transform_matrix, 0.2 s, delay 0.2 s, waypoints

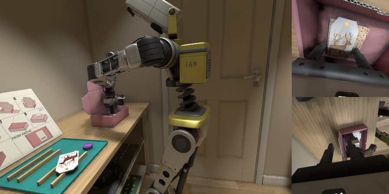R 583 -114 1037, -4 17 -98, -97 -23 0, 40. L 498 -2 831, 0 0 -100, -24 97 0, 80. Base. Camera -211 703 1141, 50 -84 -20, -86 -50 -6
right matrix: 0.230 -0.972 -0.040 0.583 -0.957 -0.234 0.169 -0.114 -0.174 -0.001 -0.985 1.037; gripper: 0.040
left matrix: -0.972 -0.236 0.001 0.498 -0.236 0.972 0.002 -0.002 -0.001 0.002 -1.000 0.831; gripper: 0.080
base: 0.000 0.000 0.000

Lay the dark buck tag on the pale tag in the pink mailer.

right matrix: 0.215 -0.976 -0.039 0.582 -0.961 -0.219 0.167 -0.114 -0.172 0.002 -0.985 1.038
left matrix: -0.969 -0.247 -0.002 0.493 -0.247 0.969 0.004 0.014 0.001 0.005 -1.000 0.904
base: 0.000 0.000 -0.001
